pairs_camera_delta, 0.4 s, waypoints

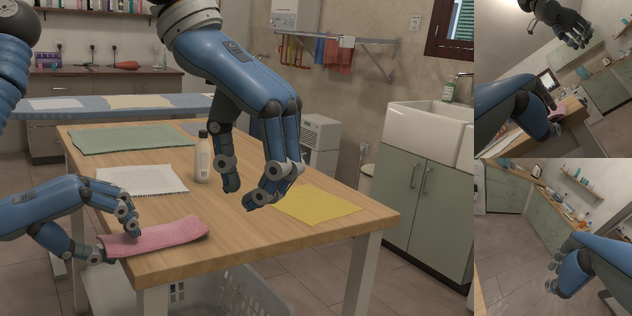R 17 36 615, -7 95 32, 88 21 -43, 29, tips 27 47 198, 37 102 200, 7 102 200, -22 102 194. L -234 162 821, 61 55 56, -63 77 -7, 40, tips 27 -42 198, 37 -109 199, 7 -106 200, -22 -107 194. Camera 448, 7 -95 -31

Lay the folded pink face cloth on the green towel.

R: position x=+0 y=+0 z=+0 thumb thumb_x=-1 thumb_y=+0 thumb_z=+1 index index_x=+0 index_y=+0 index_z=+0 middle middle_x=+0 middle_y=+0 middle_z=-1 ring ring_x=+0 ring_y=+0 ring_z=+0 | L: position x=-3 y=-4 z=-2 rotation rx=+0.1 ry=+0.0 rz=+0.0 grip=-13 thumb thumb_x=+0 thumb_y=-6 thumb_z=+0 index index_x=+0 index_y=+7 index_z=+0 middle middle_x=+0 middle_y=+8 middle_z=+0 ring ring_x=+0 ring_y=+8 ring_z=+0
